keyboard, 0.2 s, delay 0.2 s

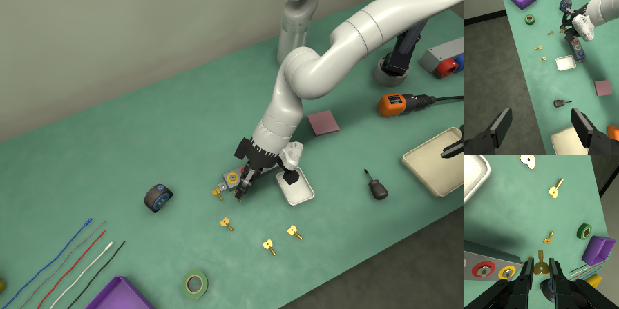R -11 630 237, -40 84 -38, -32 -51 -80, 24. L 344 419 164, -40 92 -5, -13 0 99, 85. Camera 728, -5 89 46, 100 6 0

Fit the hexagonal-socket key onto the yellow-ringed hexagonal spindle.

R> a2 r3 w16 i8 q5 j5 x9
